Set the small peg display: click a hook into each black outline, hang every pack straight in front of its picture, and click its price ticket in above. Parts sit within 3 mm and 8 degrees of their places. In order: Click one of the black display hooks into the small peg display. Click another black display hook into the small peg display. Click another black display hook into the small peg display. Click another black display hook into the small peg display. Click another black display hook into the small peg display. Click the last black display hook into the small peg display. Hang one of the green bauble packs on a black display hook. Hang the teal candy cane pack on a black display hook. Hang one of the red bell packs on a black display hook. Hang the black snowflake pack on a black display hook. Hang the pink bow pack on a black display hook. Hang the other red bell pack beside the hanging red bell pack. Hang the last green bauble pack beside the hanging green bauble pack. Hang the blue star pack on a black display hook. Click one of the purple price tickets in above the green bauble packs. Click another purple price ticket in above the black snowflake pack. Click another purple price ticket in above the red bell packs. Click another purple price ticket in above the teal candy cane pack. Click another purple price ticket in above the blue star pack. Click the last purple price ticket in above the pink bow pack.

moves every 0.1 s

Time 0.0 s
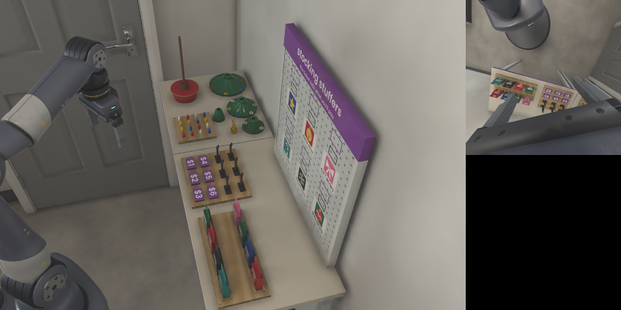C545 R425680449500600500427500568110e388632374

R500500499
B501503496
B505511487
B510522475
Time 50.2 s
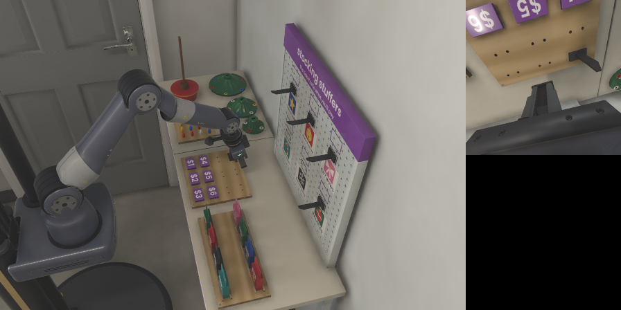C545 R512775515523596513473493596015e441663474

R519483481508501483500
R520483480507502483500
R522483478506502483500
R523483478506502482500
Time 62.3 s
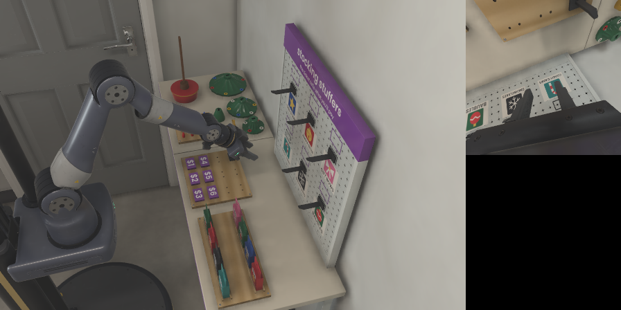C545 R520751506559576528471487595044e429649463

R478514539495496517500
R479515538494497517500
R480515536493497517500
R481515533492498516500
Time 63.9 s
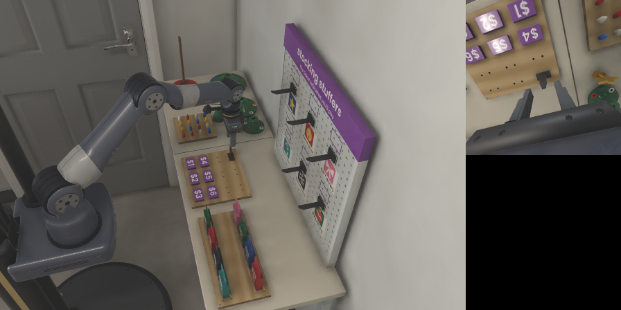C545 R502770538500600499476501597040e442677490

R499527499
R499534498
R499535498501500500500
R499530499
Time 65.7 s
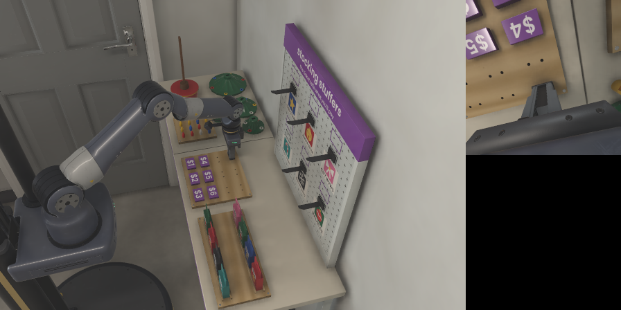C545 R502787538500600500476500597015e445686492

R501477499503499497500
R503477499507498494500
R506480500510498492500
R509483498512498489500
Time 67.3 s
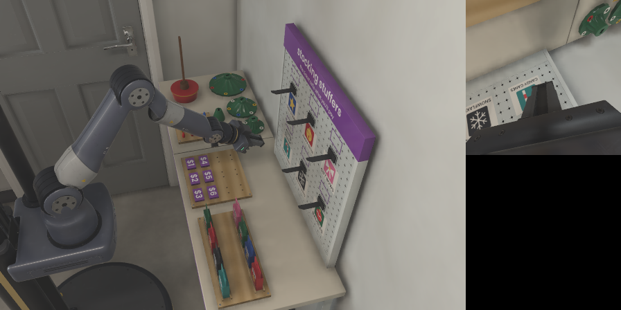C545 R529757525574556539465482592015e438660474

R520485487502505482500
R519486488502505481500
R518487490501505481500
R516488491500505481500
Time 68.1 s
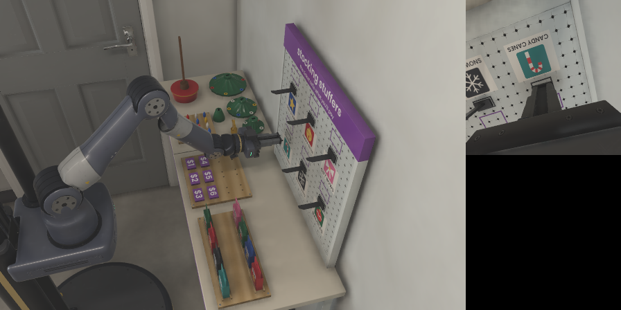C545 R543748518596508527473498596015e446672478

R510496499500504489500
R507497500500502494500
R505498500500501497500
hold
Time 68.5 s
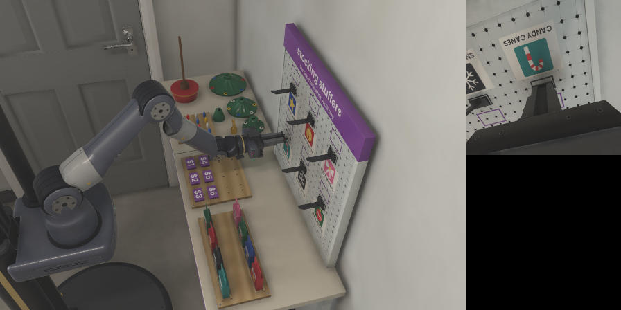C545 R547747519597500524476501597015e448677480

R501499499
hold
hold
R501499500
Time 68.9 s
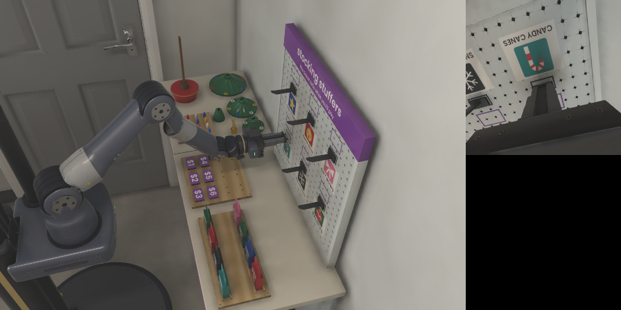C545 R547747519597500524476501597015e448677480

R504499500500500501500
R506498500
R508498501
R511499502
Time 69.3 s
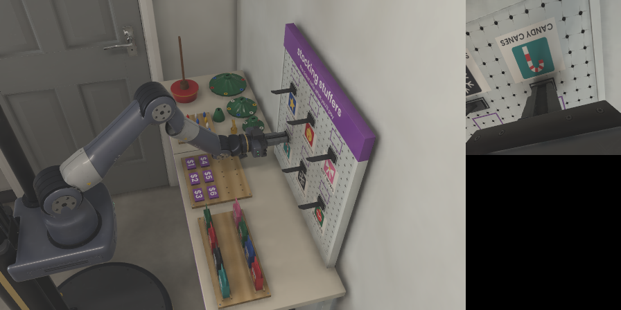C545 R550747519597501524476500597015e449678480

R514499502
R515498503
R516498503
R511498502
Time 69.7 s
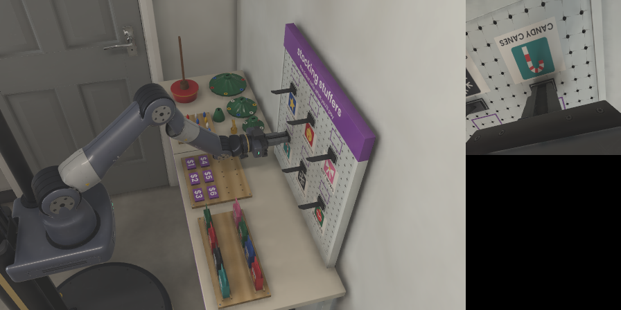C545 R550747519597501524476501597015e450680480

R505498501
R501498500
R498498499
R498498498
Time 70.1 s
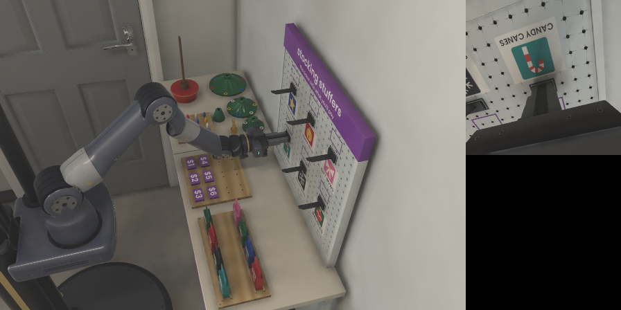C545 R550747519597501524476500597015e450679480

hold
hold
R499498499500500500529
R498498499
R494497498500500502500
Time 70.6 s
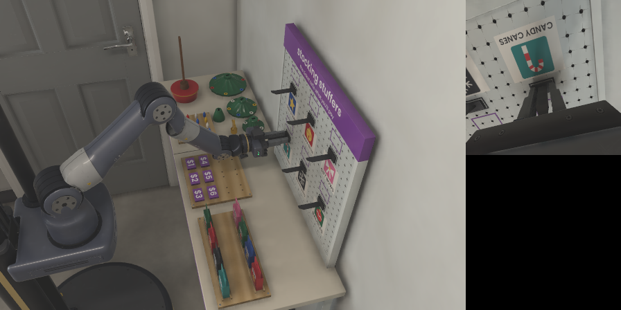C545 R550747519597501524476501597029e449678480

R488497496499500504500
R478494493498500507500
R468493491497499510522
R461494486496497512500
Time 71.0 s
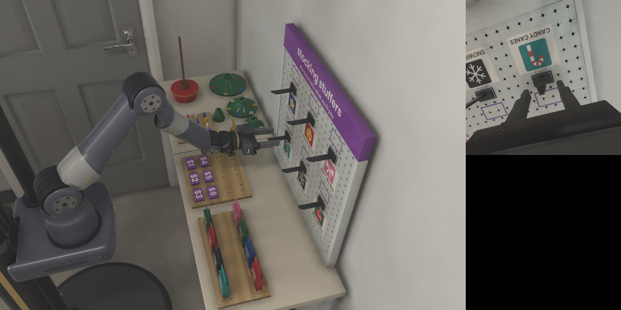C545 R539744517596513525475501597057e443669478

R459498479496496513500
R459503471495496513500
R458507466495496512500
R458510462495496511500
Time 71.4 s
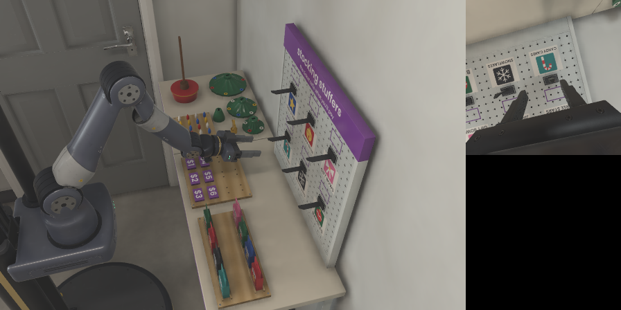C545 R521746504590532529468503595065e433655469

R458512460495497511500
R459513459495499511500
R460513458496501510500
R461513457497502510500
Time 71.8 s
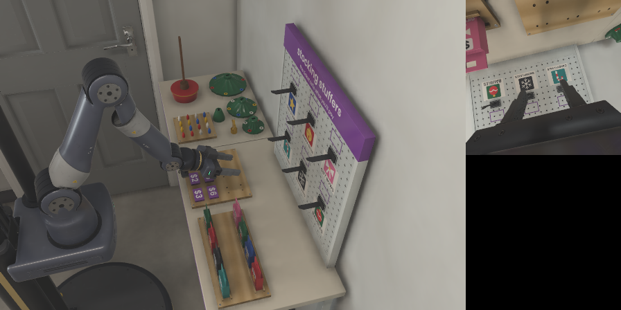C545 R503752487584547527467504594065e426646460

R461513457497502511500
R462513458497502511500
R462514457497503510500
R463516458497505511500
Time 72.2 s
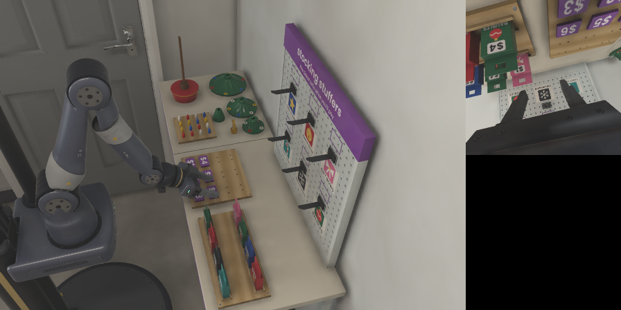C545 R486758469576561522470503595065e420641451

R464517459498505512500
R467518462498505512500
R472518467498504511500
R481515478499502509500
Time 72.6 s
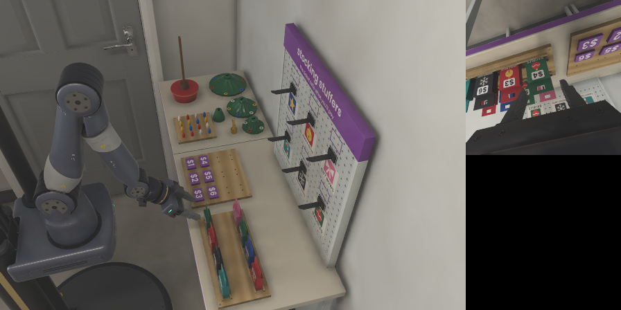C545 R473766454566574516476501597065e418639443

R489511487499501506500
R495505494499501503500
hold
hold
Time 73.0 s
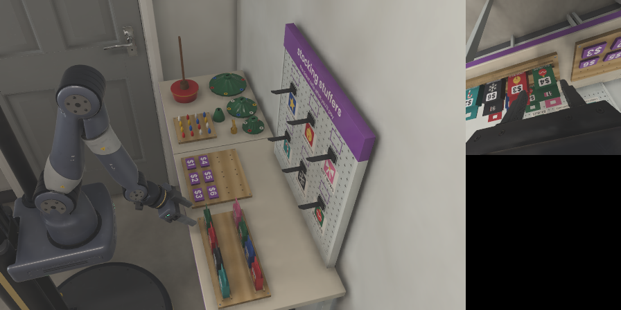C545 R471768451563576515477500597065e419640442

hold
hold
hold
R501500500
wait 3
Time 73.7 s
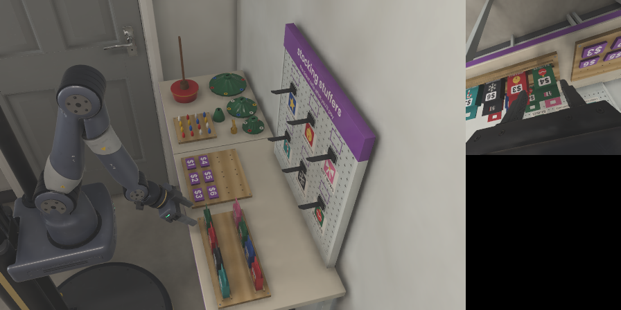C545 R471768451563576515477500597065e419640442

R503504501
R507509502500500501500
R513516504
R518522505
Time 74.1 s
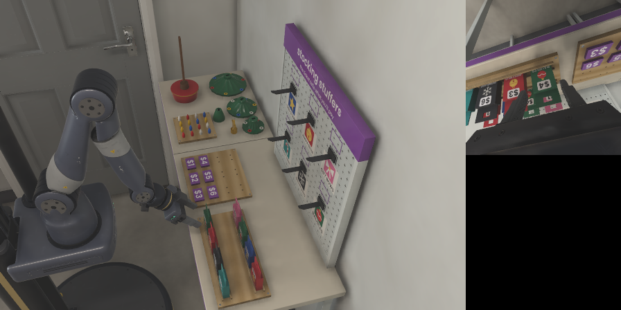C545 R474771453562577515477500597065e425643443

R519524505
R517522504
R511515502
R506508501
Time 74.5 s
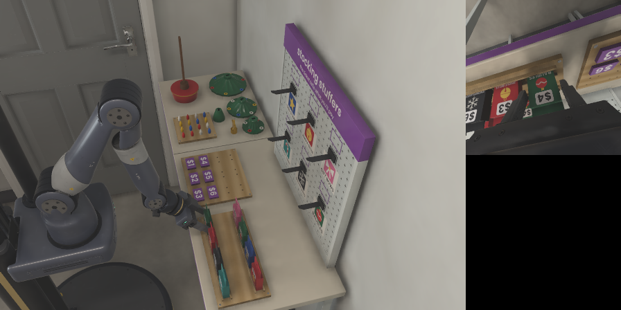C545 R482781454562577515477500597065e438652445

R502502500
R500500500
R500500500500500500488
hold
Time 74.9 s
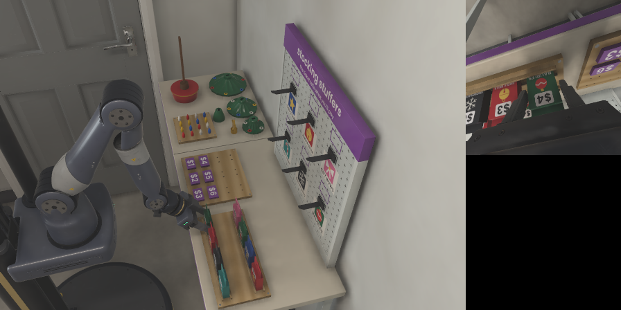C545 R482782455562577515477500597062e439652446

hold
hold
R499498499
R499493499
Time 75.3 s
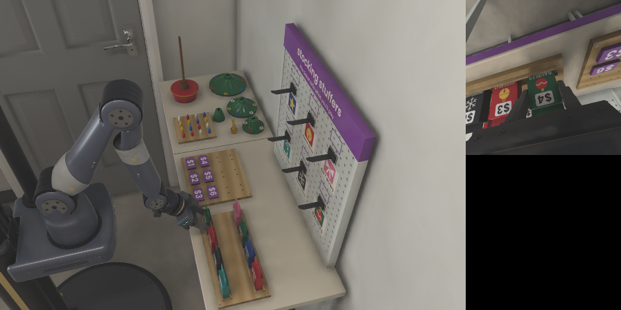C545 R482781455562577515477500597055e438652445

R500487500
R501475500500500499500
R502465499499499498500
R506457497497500496500
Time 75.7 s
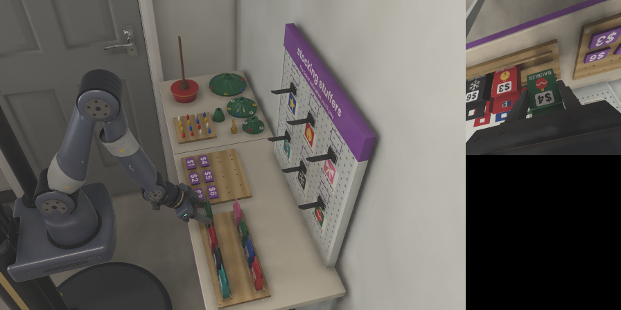C545 R483769454564576514476502597055e427644444

R512453494496501495500
R521456492496502494500
R531460489496503494500
R540470487496503496500
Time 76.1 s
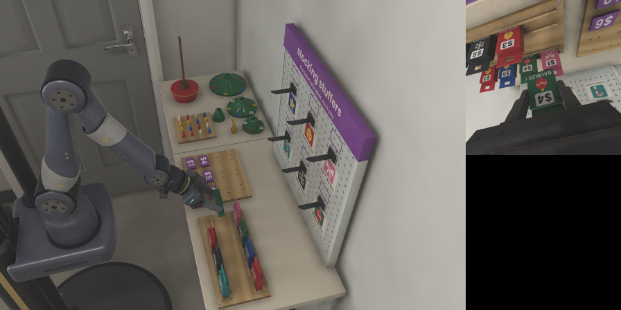C545 R494751451570571507480510597055e411637442

R547479486497503498500
R550489485499503500500
R551497485500503502500
R551503486501502503500
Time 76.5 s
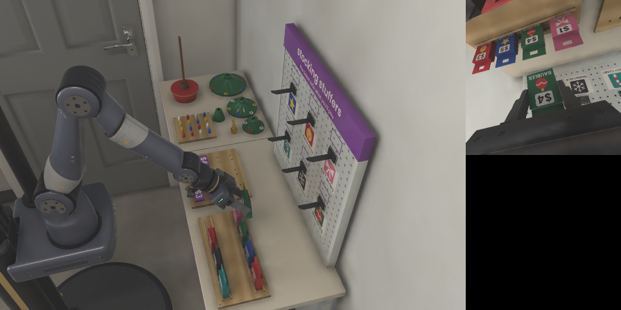C545 R516747445569572503484511598055e419640441

R552508486502500503500
R550514489503498503500
R546517492504497503500
R541518495504497503500
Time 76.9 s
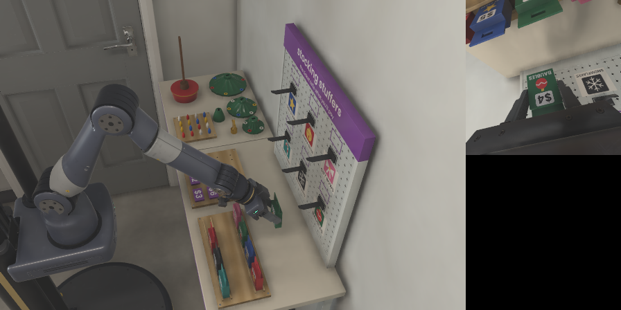C545 R538754440565576509481505598055e436650438

R533516498504496502500
R522512500504497501500
R512506501503498501500
R505501501
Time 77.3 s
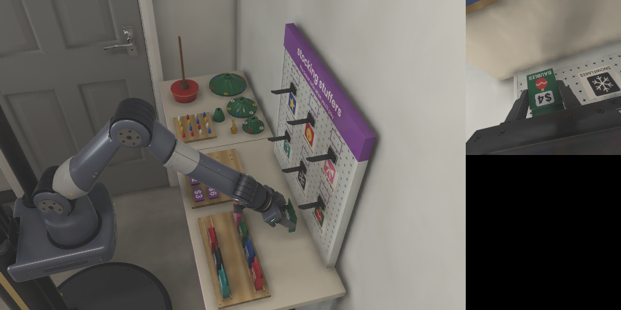C545 R546758440562577515477500597055e445658436

hold
hold
R498499500
R499499500
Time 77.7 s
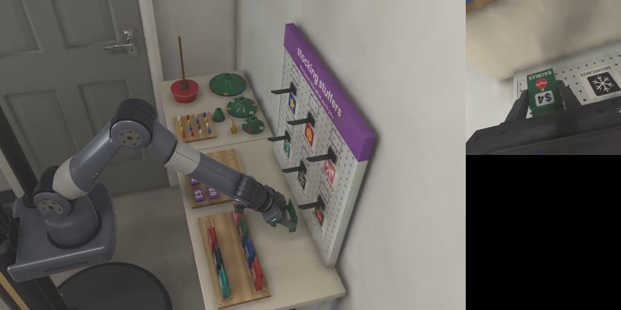C545 R547758440562577515477500597055e446659436

R505500501
R511501502
R516502504
R520503505
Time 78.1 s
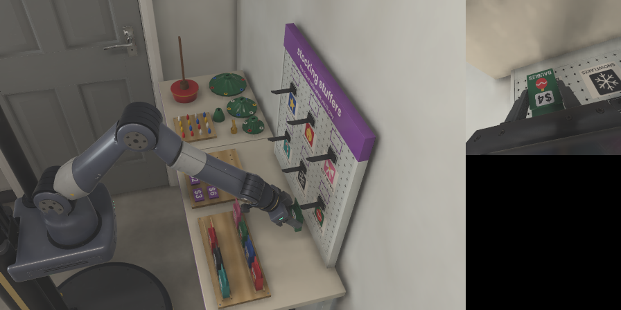C545 R552759442562577515477500597055e449662436

R523502506
R524501505
R519500504
R512500503
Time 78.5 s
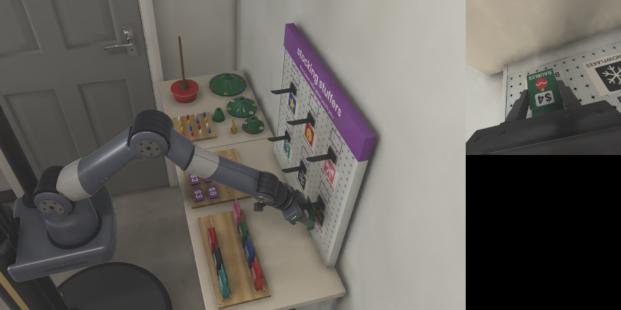C545 R562760444562577515477500597055e454668438

R507500502
R503501501
hold
hold
hold
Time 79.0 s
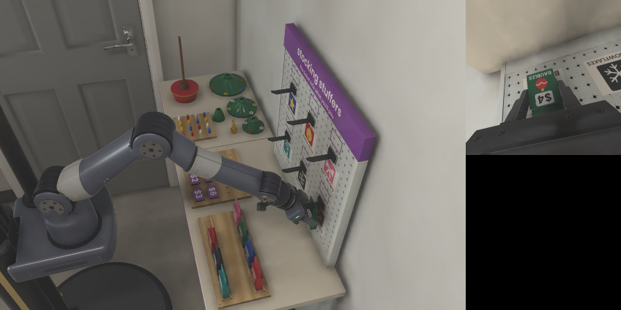C545 R563761444562577515477500597055e456670438

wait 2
R498499500
hold
R498498500
hold
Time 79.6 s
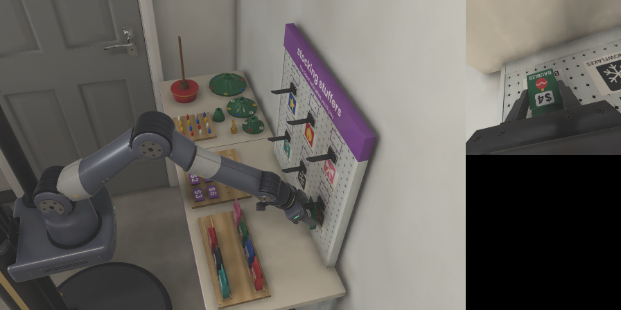C545 R563761444562577515477500597055e455670438

hold
R500500499
R501500499500499500517
hold
hold
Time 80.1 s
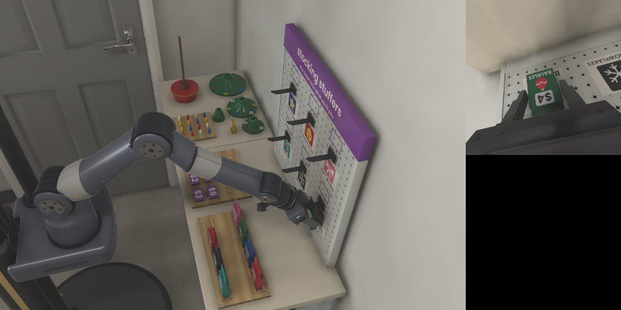C545 R564761444562577515476500597068e456670438

hold
R499498499
R496496499
R492493498
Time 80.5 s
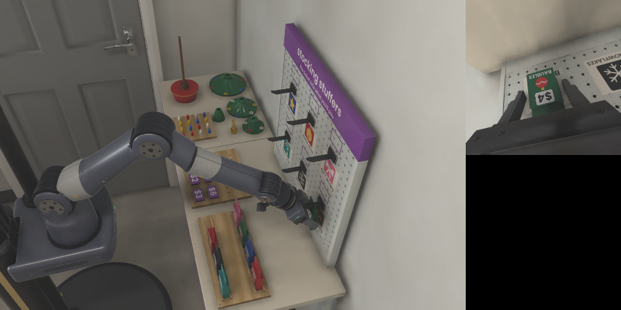C545 R563760444562577515476500597072e455670438

R483489495499500500500
R475487492498501499493
R469487489495501499500
R467490486492502499500
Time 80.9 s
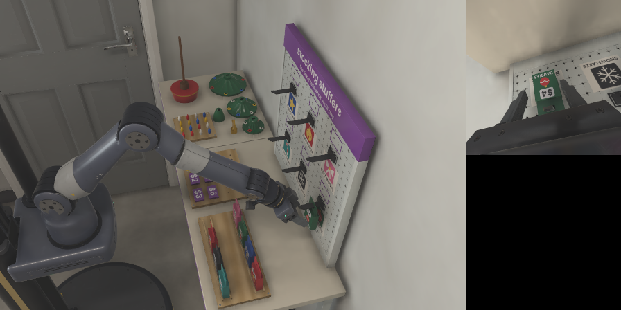C545 R553755441563577512477504597065e448661437

R467492481489502497500
R467494478488502496500
R464496474489502497500
R461497471490502497500
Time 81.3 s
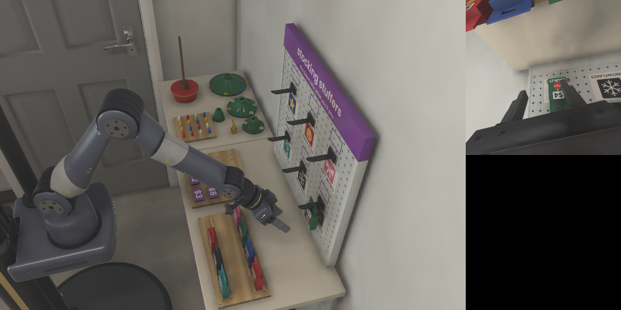C545 R539753432567574497480521596065e438652437

R457499469493501497500
R456501469495500498500
R456502467497501499500
R456504467
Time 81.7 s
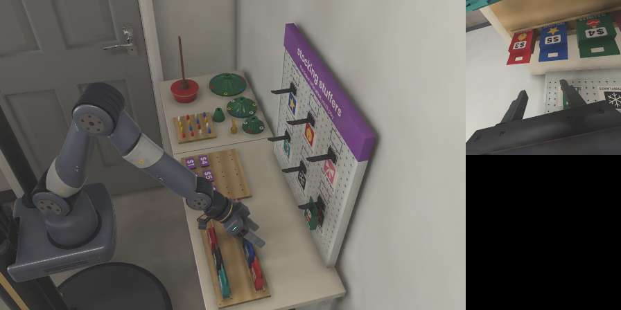C545 R522753420569571491482530594065e428645432

R456506467502500500500
R456508468504500500500
R455510470506501501500
R457512472508501502500
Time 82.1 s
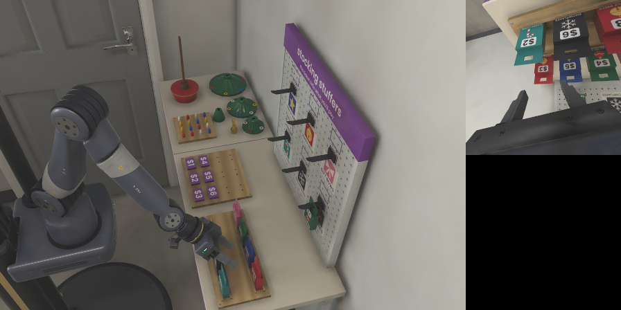C545 R501757405570571493483525595065e420642425

R465514477509500503500
R470517481510499504500
R476517487511497504500
R483516493510496504500
